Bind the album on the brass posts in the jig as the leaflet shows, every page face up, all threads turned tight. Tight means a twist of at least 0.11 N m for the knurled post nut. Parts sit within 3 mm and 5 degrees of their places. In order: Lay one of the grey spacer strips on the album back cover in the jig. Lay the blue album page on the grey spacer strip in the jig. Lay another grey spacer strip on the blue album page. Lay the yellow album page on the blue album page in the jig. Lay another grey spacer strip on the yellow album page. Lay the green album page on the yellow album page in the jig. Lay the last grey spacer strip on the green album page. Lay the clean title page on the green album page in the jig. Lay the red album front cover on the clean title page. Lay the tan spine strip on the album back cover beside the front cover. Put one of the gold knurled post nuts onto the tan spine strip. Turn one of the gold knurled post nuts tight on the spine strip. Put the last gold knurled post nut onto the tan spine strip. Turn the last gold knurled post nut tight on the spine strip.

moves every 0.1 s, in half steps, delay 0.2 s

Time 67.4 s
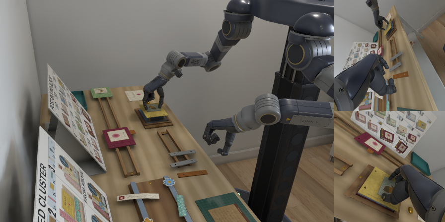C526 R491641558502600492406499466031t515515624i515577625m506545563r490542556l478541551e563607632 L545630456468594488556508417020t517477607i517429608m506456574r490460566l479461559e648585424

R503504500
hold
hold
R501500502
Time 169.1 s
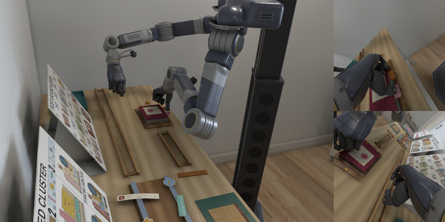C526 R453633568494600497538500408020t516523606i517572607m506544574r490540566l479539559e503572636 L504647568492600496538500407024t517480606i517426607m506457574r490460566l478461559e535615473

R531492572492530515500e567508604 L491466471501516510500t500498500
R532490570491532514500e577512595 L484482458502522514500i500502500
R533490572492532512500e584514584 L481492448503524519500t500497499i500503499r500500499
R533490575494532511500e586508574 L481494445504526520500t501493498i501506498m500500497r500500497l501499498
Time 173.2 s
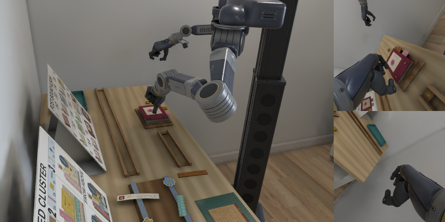C526 R491621667469593521411480459020t516523606i517572607m506544574r490540566l479539559e607571671 L494637536468594508503509400020t517477607i517429608m506457574r490460566l479461560e544580433

R502498496 B472550522
B469554524
B468557525
B468557525
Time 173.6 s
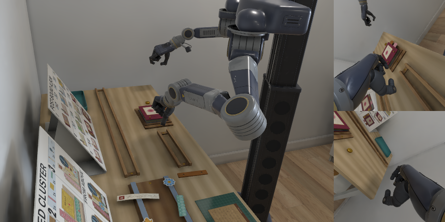C526 R493620638468593520414480454020t516523606i517572607m506544574r490540566l479539559e608571649 L504637508468594506509510401020t517477607i517429608m506457574r490460566l479461560e561580408

B468556524
B470553523
B473548521
B477541519
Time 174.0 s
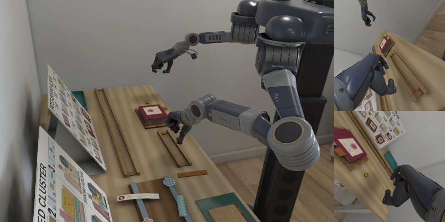C526 R497620608467593518417480448020t516523606i517572607m506544574r490540566l479539559e611571630 L517637479467594504516510402020t517477607i517429608m506457574r490460566l479461560e577580387

B481533515
B486525511
B492515507
B497506503
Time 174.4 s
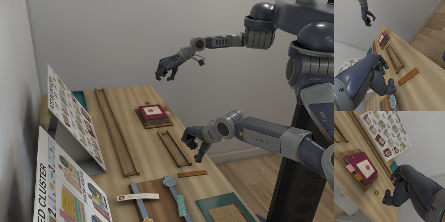C526 R503620581466593516420480443020t516523606i517572607m506544574r490540566l479539559e615571609 L530637454467594503522510403020t517477607i517429608m506457574r490460566l479461560e597580364

hold
hold
hold
hold
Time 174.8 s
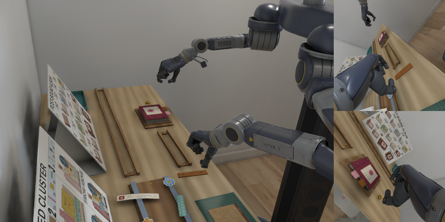C526 R503620578466593515421480442020t516523606i517572607m506544574r490540566l479539559e615571608 L532637451467594502523510403020t517477607i517429608m506457574r490460566l479461560e598580363

hold
hold
hold
hold
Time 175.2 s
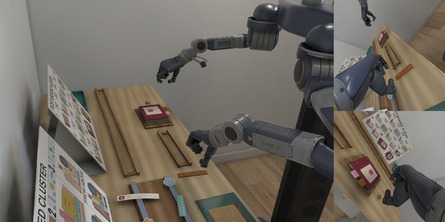C526 R503620578466593515421480442020t516523606i517572607m506544574r490540566l479539559e615571608 L532636451467594502523510403020t517477607i517429608m506457574r490460566l479461560e598580363

L500514506498500494500
L496532511497500487500
L490552516496500483500
L490562519494500478500
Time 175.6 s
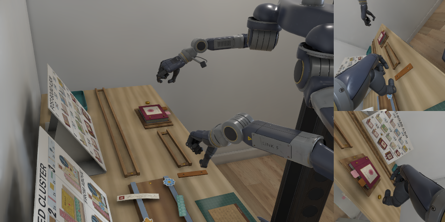C526 R503620578466593515421480442020t516523606i517572607m506544574r490540566l479539559e615571608 L532639452470595501523508403020t517477607i517429608m506457574r490460566l479461560e594582364

L492558518494500478500
L495546512495500486500
L500534506498500494500
L501526502
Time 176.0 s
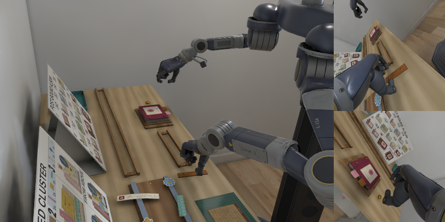C526 R503620578466593515421480442020t516523606i517572607m506544574r490540566l479539559e615571608 L530650455483599498524502403020t517477607i517429608m506457574r490460566l479461560e585586367

L503514500
hold
Li499498501
hold
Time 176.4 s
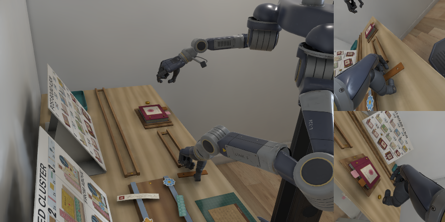C526 R503620578466593515421480442020t516523606i517572607m506544574r490540566l479539559e615571608 L530656456486599497524500403019t517477607i517430607m506457574r490460566l479461560e583589369

Li499497501
L500504500499500498500
L500508500
L501510502i499496501
L500500500500500500500
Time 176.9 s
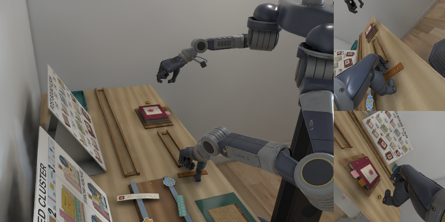C526 R503620578466593515421480442020t516523606i517572607m506544574r490540566l479539559e615571608 L530656456486599497524500403019t517477607i517430607m506457574r490460566l479461560e583589369

L501498502
Li499496501
hold
hold
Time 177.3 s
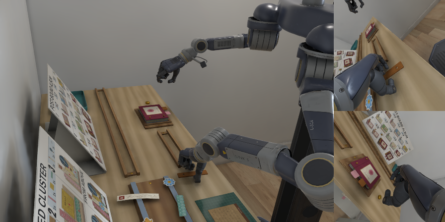C526 R503620578466593515421480442020t516523606i517572607m506544574r490540566l479539559e615571608 L529656455487599498524501403020t517477607i517429608m506457574r490460566l479461560e583589369

hold
Lt500498500i500499501
L502498506499502498500t501495500i501504500
Li501505500
Li501505500
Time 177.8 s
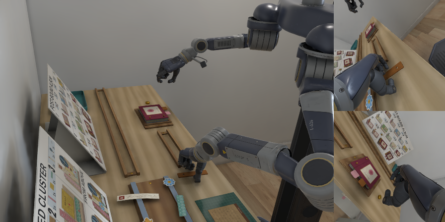C526 R503620578466593515421480442020t516523606i517572607m506544574r490540566l479539559e615571608 L529656456487599497524501403017t517476607i517431608m506457574r490460566l479461560e583589369

L503500500t500498500i500505500
Li500505500
Lt500498500i500505500
Lt500497500i501505500
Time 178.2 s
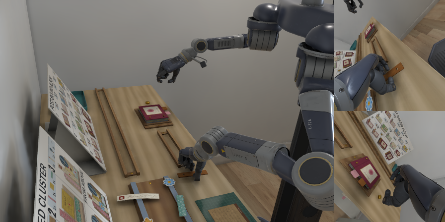C526 R503620578466593515421480442020t516523606i517572607m506544574r490540566l479539559e615571608 L530656456487599497523500403010t517472607i518437608m506457574r490460566l479461560e582589369

Li500503500
Lt500498499i500502499m500500499r500500499l500500499
L502502499t500496497i501504497m500500497r500500497l500500498
L502504499t500495497i501506497l501500497
L502504499i501506497m500500497r500500497
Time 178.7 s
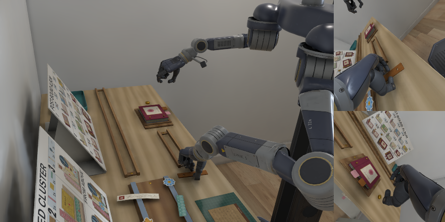C526 R503620578466593515421480442020t516523606i517572607m506544574r490540566l479539559e615571608 L530656456487599497523500403009t517471607i518438608m506457573r490460565l479461559e582589369

Lm500500497r500500497l501499497
Lm500500497r500500497
Lm500500497r500500497l500500498
L502502499m500500497r500500497l500500498
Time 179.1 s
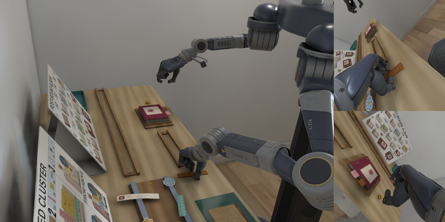C526 R503620578466593515421480442020t516523606i517572607m506544574r490540566l479539559e615571608 L530656456487599497523500403008t517470607i518438608m506457570r490460562l479460556e582589369

hold
Lm500500497r500499497l500499498
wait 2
L502494499m500499498r499499499l500499499
L502488499
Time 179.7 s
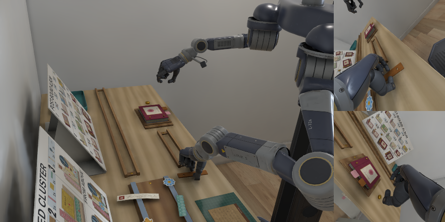C526 R503620578466593515421480442020t516523606i517572607m506544574r490540566l479539559e615571608 L530656456487599497523500403008t517470607i518438608m506457565r490459557l479460552e582589369

L502484499t500495498i501506498r500499499l500499499
L503480500t501497499i501503499m500499499r500499499
L503472500t500500502i500500502m500501511r500502509l501502508
L502480499t500498502i500502503r500502510
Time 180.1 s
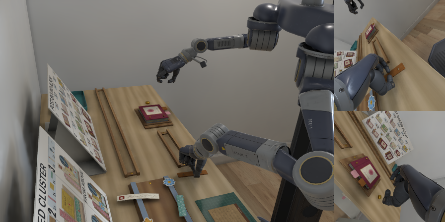C526 R503620578466593515421480442020t516523606i517572607m506544574r490540566l479539559e615571608 L530653456487599497523500403000t518465604i519445606m506455563r490458556l478458551e582588369

L500492500t500497502i500502502
Lt500496500i500504500
Lt500496500
Lt499500500i500497500
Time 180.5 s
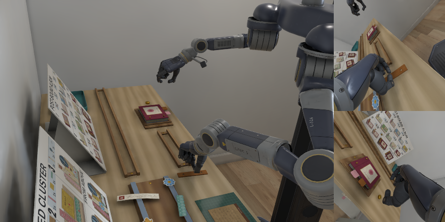C526 R503620578466593515421480442020t516523606i517572607m506544574r490540566l479539559e615571608 L530650456487599497523500403000t518463607i519447608m506457574r490460566l479461559e582587368

L503496497t499510500i498487500
L503490497t499516500i498482500
L503490497500500503500i498485500
hold
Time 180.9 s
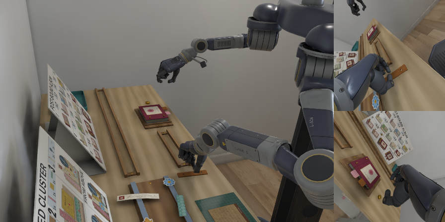C526 R503620578466593515421480442020t516523606i517572607m506544574r490540566l479539559e615571608 L530650456487599497523500403008t517469606i518437608m506457574r490460566l479461560e582586368

Lt500503500
hold
hold
L504514502
L507528505
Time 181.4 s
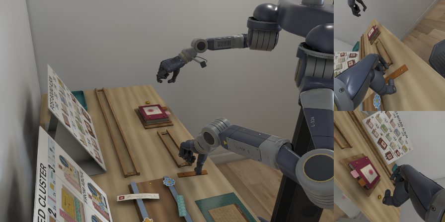C526 R503620578466593515421480442020t516523606i517572607m506544574r490540566l479539559e615571608 L530649456486599497523500403020t517477606i517429608m506457574r490460566l479461560e582586368

L505532503
L504528502
L503516500500502500500
hold
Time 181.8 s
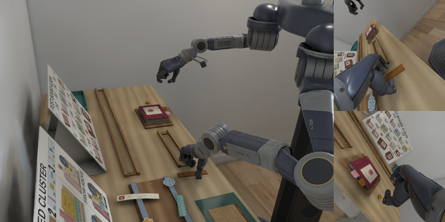C526 R503620578466593515421480442020t516523606i517572607m506544574r490540566l479539559e615571608 L530655457486599497523500403019t517477606i517430607m506457574r490460566l479461560e583589369

L502506499499500498500i500498501
hold
L501502502i499497501
L501506502i499496501
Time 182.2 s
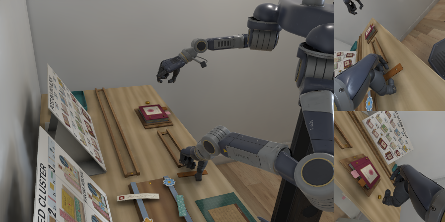C526 R503620578466593515421480442020t516523606i517572607m506544574r490540566l479539559e615571608 L531656456486599498523501403019t517477606i517431607m506457574r490460566l479461560e583589369

L500510503
L500512503
L501498502i499495502
Li499494502
Li499495502
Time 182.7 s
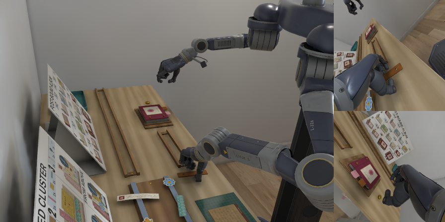C526 R503620578466593515421480442020t516523606i517572607m506544574r490540566l479539559e615571608 L530656456486599498523502403019t517477606i517431606m506457574r490460566l479461560e583589369

hold
Li499494502
Li499494501
L500502506
L500506506
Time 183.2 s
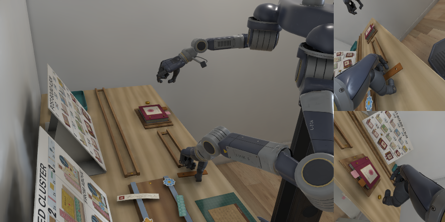C526 R503620578466593515421480442020t516523606i517572607m506544574r490540566l479539559e615571608 L531656456486599497523501403020t517477606i517430608m506457574r490460566l479461560e583589369

L500508506497500500500
L501498502i499493501
hold
L501500504499500498500i499494501
L501500504
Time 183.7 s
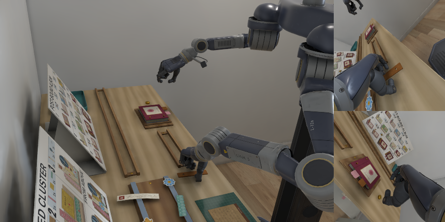C526 R503620578466593515421480442020t516523606i517572607m506544574r490540566l479539559e615571608 L531656456486599497523501403020t517477606i517429608m506457574r490460566l479461560e583589369

hold
hold
L500502506
L499504508497498500500
L499508508
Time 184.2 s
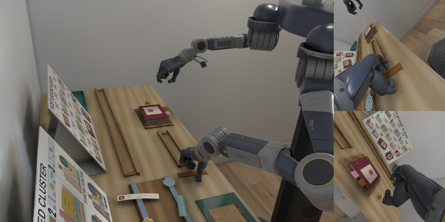C526 R503620578466593515421480442020t516523606i517572607m506544574r490540566l479539559e615571608 L531656456486599497522500403020t517477606i517429608m506457574r490460566l479461560e583589369

L501498502499500498500
hold
Li499494502
Li499495502
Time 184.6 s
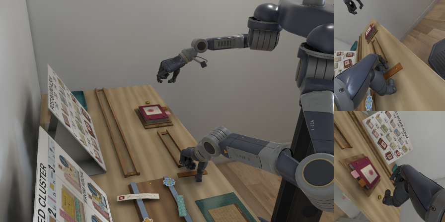C526 R503620578466593515421480442020t516523606i517572607m506544574r490540566l479539559e615571608 L531656456487599498523501403021t517477606i517428608m506457574r490460566l479461560e583589369

hold
hold
L500500506497500500500t501495500i501504500
Li501505499
Li501506499
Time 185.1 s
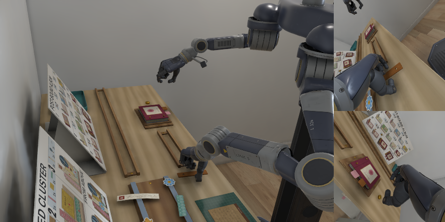C526 R503620578466593515421480442020t516523606i517572607m506544574r490540566l479539559e615571608 L531656456487599497523500403021t517478606i516428609m506457574r490460566l479461560e583589369

Lt500498500i501506500
Li501505500
Lt500499500i501505500
Lt500498500i500505500
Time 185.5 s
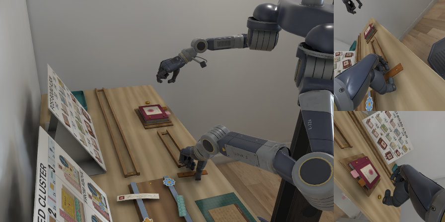C526 R503620578466593515421480442020t516523606i517572607m506544574r490540566l479539559e615571608 L530656457487599496523499403012t518472607i518435608m506457574r490460566l479461560e582589369

Lt500496500i500505500
Lt500496500i500505500
Lt500496500i501505500
Lt500496500i501505500
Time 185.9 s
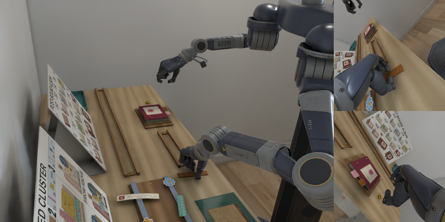C526 R503620578466593515421480442020t516523606i517572607m506544574r490540566l479539559e615571608 L530656457487599496523499403005t517469607i518442608m506457574r490460566l479461560e582589369

Lt500496500i501505500
Lt500496500i500504500
Lt500497500
L500502500t500497499
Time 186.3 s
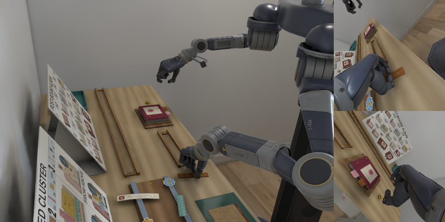C526 R503620578466593515421480442020t516523606i517572607m506544574r490540566l479539559e615571608 L530656456487599496523499403000t518464607i519448608m506457574r490460566l479461560e582589369

L500504500t500497499
L502504499t500496500
L502504499t500496500
L502506499t500496500
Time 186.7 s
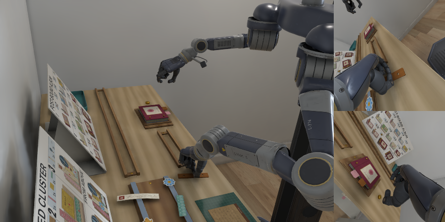C526 R503620578466593515421480442020t516523606i517572607m506544574r490540566l479539559e615571608 L530656457487599496523499403000t517462606i519448608m506457574r490460566l479461560e582589370

Lt500501500i500502499
Lt501499499i501505497m500500499r500500498l500500499
L502504499t501497498i501506496m500500497r500500497l500500497
Li501506496
L502492499t501498499i501504497
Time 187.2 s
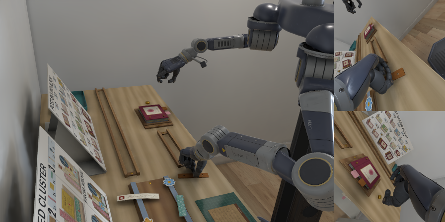C526 R503620578466593515421480442020t516523606i517572607m506544574r490540566l479539559e615571608 L530656457487599496523499403000t517460605i519448608m507457574r490460565l479461559e582589370

L503480497t500505502i499495499m500500501r500500501l501500501
L504470499t500513503i498484501m500500502r500500502l500500502
L503468497t499515502i498484500
L502474499t499513501i498485500m500500502r500500502l500500502
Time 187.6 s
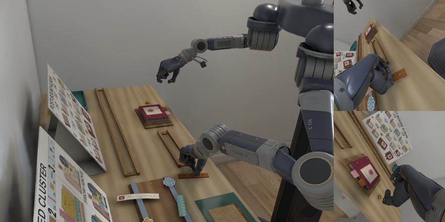C526 R503620578466593515421480442020t516523606i517572607m506544574r490540566l479539559e615571608 L530654457487599496523499403000t518462605i519447607m507457572r490460564l479461557e582589369

Lt500508501i499492500
L503496500t500504499
hold
hold
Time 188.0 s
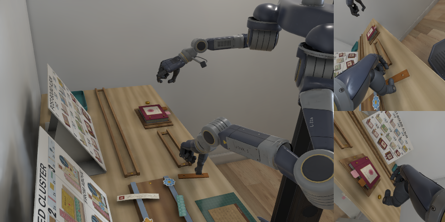C526 R503620578466593515421480442020t516523606i517572607m506544574r490540566l479539559e615571608 L530650457487599496523499403020t517477608i517429608m507457574r490460566l479461560e582587368

hold
L500506494501506502500
L498512489503510500500
L498518486502512499500
L498520486501512502500
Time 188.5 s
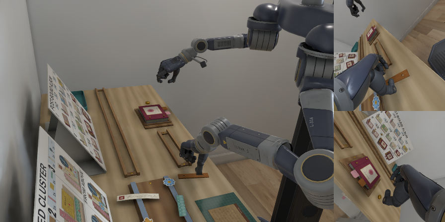C526 R503620578466593515421480442020t516523606i517572607m506544574r490540566l479539559e615571608 L530650456486599497520500402020t517478606i517429608m507457574r490460566l479461560e582586368

L501522492501508502500
L502520496500504500500
L502514499
hold
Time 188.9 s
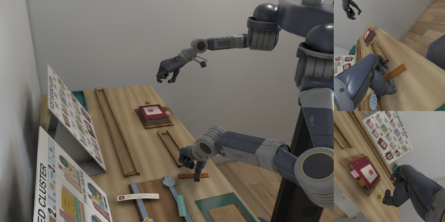C526 R503620578466593515421480442020t516523606i517572607m506544574r490540566l479539559e615571608 L530655454486599499513501401020t517478606i517429608m507457574r490460566l479461560e582586368

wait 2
L502500499
L502504499
L503506500
L503508500498498501500
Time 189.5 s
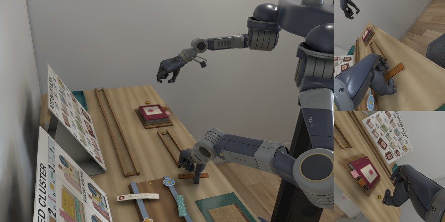C526 R503620578466593515421480442020t516523606i517572607m506544574r490540566l479539559e615571608 L530656454486599499513500401020t517478606i517429608m507457574r490460566l479461560e582586368

L502510499
L502498499500500500500
Lt500500501
L502500499i500499501
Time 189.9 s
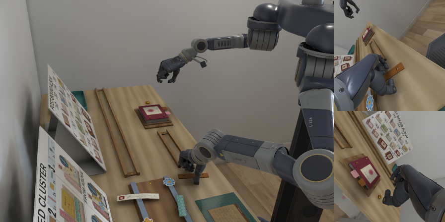C526 R503620578466593515421480442020t516523606i517572607m506544574r490540566l479539559e615571608 L530657454486599498514500401020t517478606i517430606m507457574r490460566l479461560e582587368

hold
hold
hold
Lt500495500i500505501
hold
